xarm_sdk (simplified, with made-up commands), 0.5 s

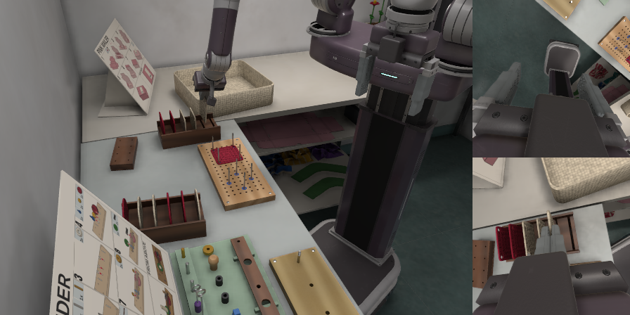R 341 -456 163, -20 -60 -77, -91 41 -8, 4. L 429 197 419, 0 0 -100, 0 -100 0, 94. Base. Camera 1049 457 718, -56 -59 -58, -73 68 1
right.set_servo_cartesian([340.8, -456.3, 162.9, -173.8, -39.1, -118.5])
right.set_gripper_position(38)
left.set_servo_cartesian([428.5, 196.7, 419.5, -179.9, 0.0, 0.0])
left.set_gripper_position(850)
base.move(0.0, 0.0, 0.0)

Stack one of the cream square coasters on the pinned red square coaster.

right.set_servo_cartesian([342.4, -411.4, 146.8, -148.3, -34.6, -134.6])
right.set_gripper_position(1)
left.set_servo_cartesian([428.7, 197.1, 419.4, -179.9, 0.0, 0.0])
base.move(-0.1, 0.0, 0.0)
